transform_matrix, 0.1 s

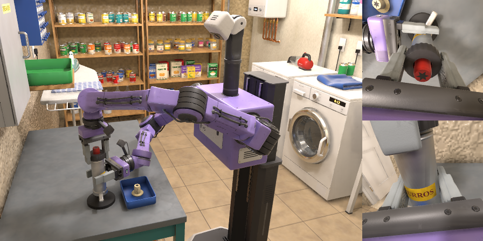R 601 15 114, 94 35 0, 35 -94 0, 50. L 583 9 187, 0 0 -100, 97 26 0, 56. Base. Camera 679 1002 720, -36 -85 -38, -92 38 1
right matrix: 0.001 0.353 0.936 0.601 0.001 -0.936 0.353 0.015 1.000 0.000 -0.002 0.114; gripper: 0.050
left matrix: -0.258 0.966 0.001 0.583 0.966 0.258 -0.003 0.009 -0.003 0.000 -1.000 0.187; gripper: 0.056
base: 0.000 0.000 0.000

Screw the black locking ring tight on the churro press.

right matrix: 0.003 0.353 0.936 0.601 0.001 -0.936 0.353 0.016 1.000 0.000 -0.003 0.114; gripper: 0.040
left matrix: 0.310 0.951 -0.001 0.584 0.951 -0.310 -0.003 0.009 -0.003 0.000 -1.000 0.185; gripper: 0.046
